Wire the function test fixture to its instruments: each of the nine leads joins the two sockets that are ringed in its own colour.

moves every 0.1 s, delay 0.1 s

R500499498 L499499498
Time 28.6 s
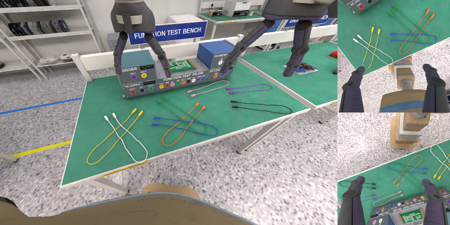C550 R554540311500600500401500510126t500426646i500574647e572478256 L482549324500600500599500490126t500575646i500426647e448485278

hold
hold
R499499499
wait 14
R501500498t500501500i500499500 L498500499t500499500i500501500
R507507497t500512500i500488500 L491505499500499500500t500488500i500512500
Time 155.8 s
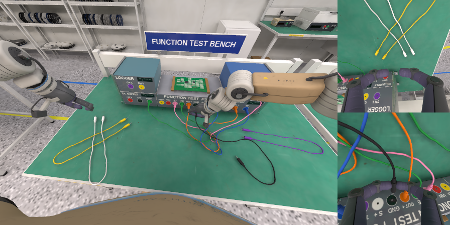C550 R538627345480589540404474510006t500488629i500511630e595542291 L417590324506596528402500520019t500518630i500483630e373515270

hold
R502498499
hold
hold
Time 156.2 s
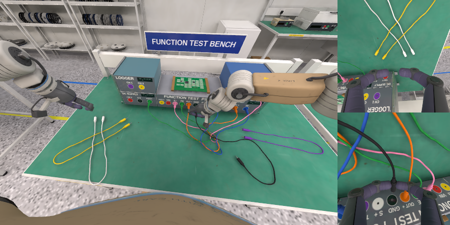C550 R538627345480589541404474510006t500488630i500511631e595542291 L417590324506596528402500520019t500518630i500483630e373515270

R501499499
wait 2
R503497506499499500500
R505496513498498500500
R504497516
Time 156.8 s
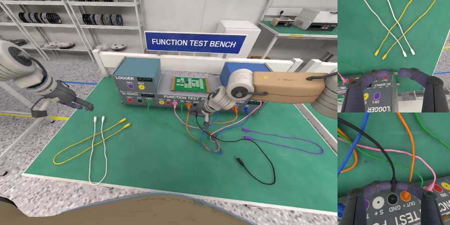C550 R539626347480590540404474510006t500488630i500511631e595542291 L417590324506596528402500520019t500518630i500483630e373515270

R502499516
R502500513
R502500510
R501500508
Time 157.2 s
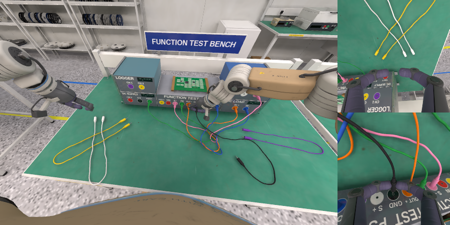C550 R540626353480590538404475509006t500488630i500511631e592543292 L417590324506596528402500520019t500518630i500483630e373515270

R501500506
R502499505
R502499505
R502499505t500510494i500484490
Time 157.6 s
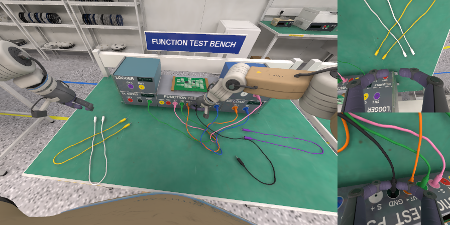C550 R540627356480590538404474509006t500488630i500511631e590543293 L417590324506596528402500520019t500518630i500483630e373515270

R502498505t500512492i500481487
R502498504t500513491i500479485
R502498505t500515490i500476482
R502498505t500517488i500474479
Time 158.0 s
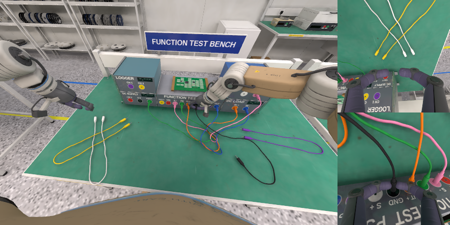C550 R540627358480590538404475509006t500488630i500511631e589544293 L417590324506596528402500520019t500518630i500483630e373515271

R502498506t500518487i500472477
R502498505
R502498505
R503498506
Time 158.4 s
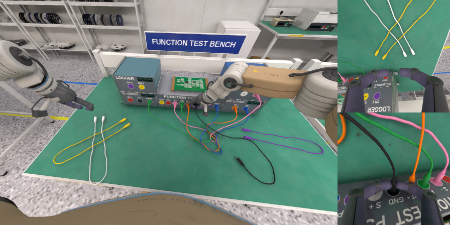C550 R540627359480590538404475509006t500488629i500511631e588544294 L417590325506596528402500520019t500518630i500483630e373515271

R503498507
R503499508
R502499507
R502498504
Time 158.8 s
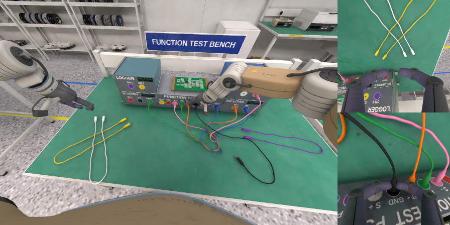C550 R540627360480590538404475509006t500488629i500511630e587544295 L418590325506596528402500520019t500518630i500483630e373515272

R502498502e500497500
R502498501e500497500
Re499498500
hold
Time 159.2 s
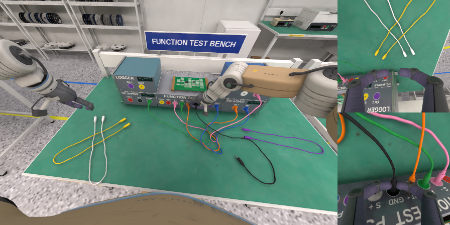C550 R540627359480590538404475509006t500488629i500511630e587543294 L417590325506596528402500520019t500518630i500483630e373515271

hold
R501498500t500514491i500477485
Rt500505497i500491496
R501498499t500499500i500501500
R501497499500500500500t500497500i500503500
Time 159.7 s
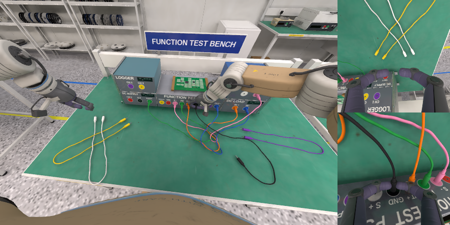C550 R540627359480590538404475509007t500488629i500511630e587543294 L417590325506596528402500520019t500518630i500483630e373515271

R501495499t500495500i500505500
R501493497t500494501i500505500
R501490492t500497500
R501486486500499500500t500499500
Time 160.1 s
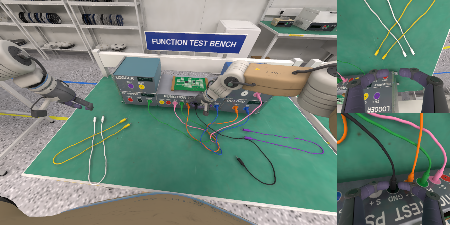C550 R540625358480590538404475509017t500482630i500516631e588542293 L417590324506596528402500520019t500518630i500483630e373515270

R504480475502495498500
R507475465503490496500
R515478456504487494500
R523485451504486493500e536483482
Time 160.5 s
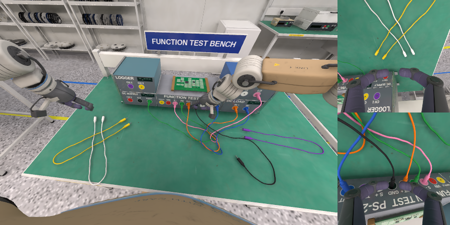C550 R541618350480590539403477502019t500482630i500518631e596536290 L417590324506596528402500520019t500518630i500483630e373515270

R530494449504486493500e539488478
R534500450503486493500e538495476
R536504450503485493500e539499472
R535504452503485493500 L501498499
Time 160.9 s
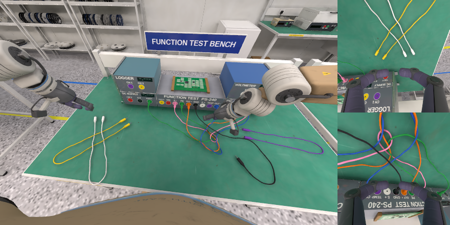C550 R554615327481589542403489478019t500482630i500518631e612531282 L417590324506596528402500520019t500518630i500483630e373515270

R531504456503487494500
R526503464502490494500
R520502472501493496500
R515502479501496498500
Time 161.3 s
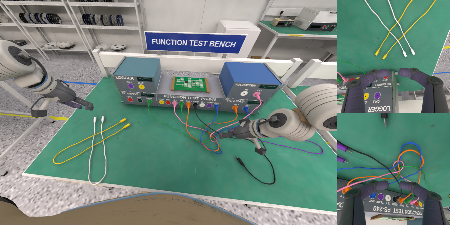C550 R566617311481589542408499462019t500482630i500518631e626532269 L417590324506596528402500520019t500518630i500483630e373515271

R508501489500498499500
hold
R500499499
hold
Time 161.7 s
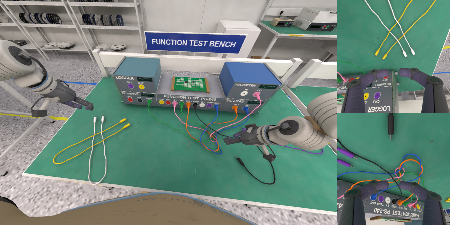C550 R569617307481589542409500459019t500482630i500518631e630534264 L417590325506596528402500520019t500518630i500483630e373515271

B499499500
B493494500
B482485499
B471476499
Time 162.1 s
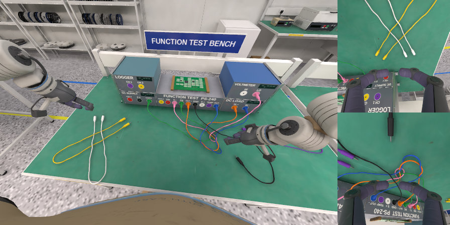C551 R569617306481589542409500459019t500482630i500518631e630534263 L418590324506596528402501520019t500518630i500483630e373515270

B466472499
B467472499
B474478499
B486488500
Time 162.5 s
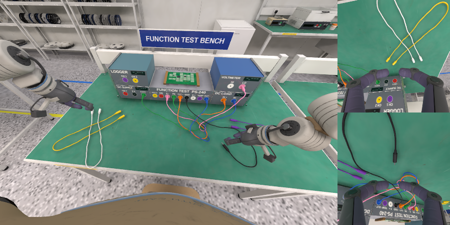C550 R568617307481589542409500459019t500482630i500518631e629534266 L417589325506596529402500520019t500518630i500483630e371515273

hold
hold
hold
hold
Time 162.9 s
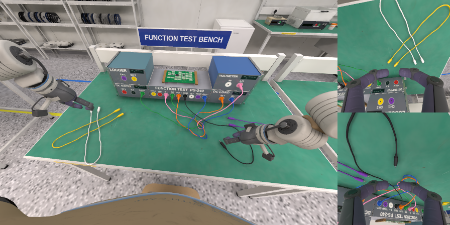C550 R569617307481589542409500459019t500482630i500518631e630534264 L417590325506596528402501520019t500518630i500483630e373515270

R501514495 L502497496
R499531495
R498540496
R498539496501501500500
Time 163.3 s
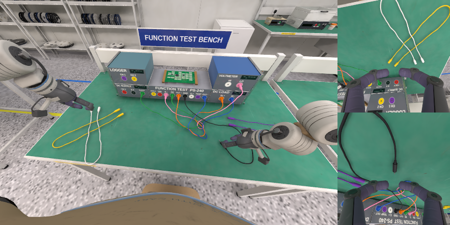C550 R568626306481589542409500459019t500482630i500518631e630539265 L417590325506596528402500520019t500518630i500483630e373515271

R500531496
R501521497
R501510498
R500503499
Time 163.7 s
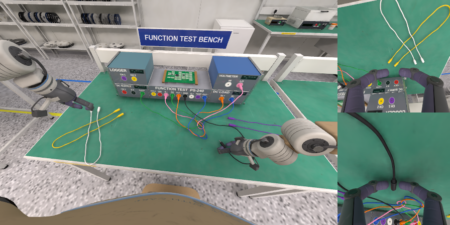C550 R568638305482589542408500460019t500482630i500518631e630549265 L417590325506596528402500520019t500518630i500483630e373515271

hold
Rt500500501
Rt500505501i500496501
hold
Ri500495500
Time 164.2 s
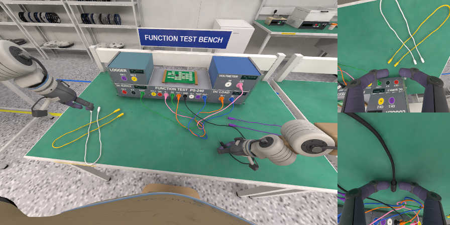C550 R568638305482589543408500460017t500483630i500517630e630550265 L417590325506596528402500520019t500518630i500483630e373515271

Rt500503500i500495500
Rt500498500i500499500
Rt500505496i500489494
Rt500512491i500480486
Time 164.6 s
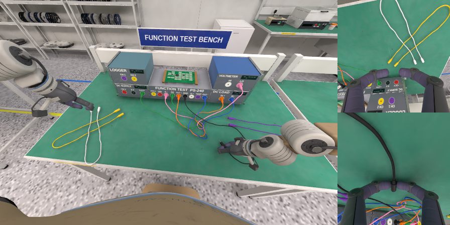C550 R568638305482588543408500460010t500486630i500513630e630550265 L417590325506596528402500520019t500518630i500483630e373515271

Rt500515490i500477484
Rt500511493i500483489
Rt500509496i500486493
Rt500508497i500488494
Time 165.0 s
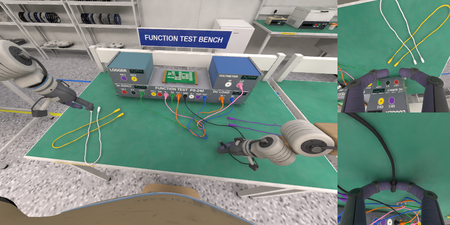C550 R568638305482589543408500460007t500487629i500511629e630550265 L417590325506596528402500520019t500518630i500483630e373515271

Rt500508496
R500498499t500510495i500484491
Rt500512493i500482488
R500495499t500508495i500486492
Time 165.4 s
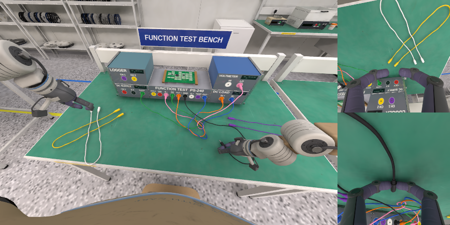C550 R568638305482589543408500460007t500488629i500511630e630550264 L417590325506596528402500520019t500518630i500483630e373515271

R500488499i500487492
R500482499500501500500e498485504
R499479499498506500500e493481512
R499478500496512501500e488477518
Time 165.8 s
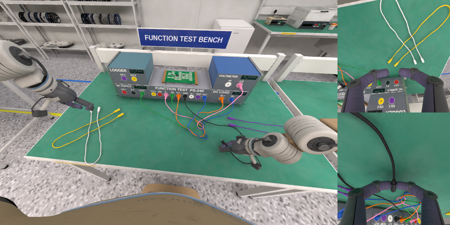C550 R568633305482589543408500461007t500488629i500512630e630547265 L417590325506596528402500520019t500518630i500483630e373515271

R499473500495519501500t500509495i500485491
R499468500494525500500t500510494i500483489
R498464500494529499500t500512492i500480486
R499461501495532499500t500514490i500478484e457452523
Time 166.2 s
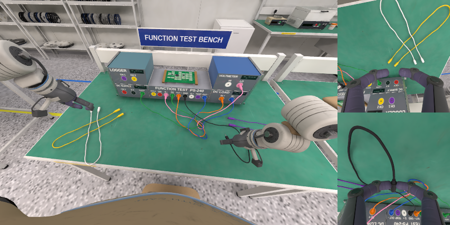C550 R568622305493592540401496490007t500488629i500512630e622535274 L417590325506596528402500520019t500518630i500483630e373515271

R499459500496534499500t500516489i500475481e456444513
R499460498497534499500t500517488i500473479e458446504
R499461498498533498500e459449497
R499461499499532498500t500519487i500472478e463455492
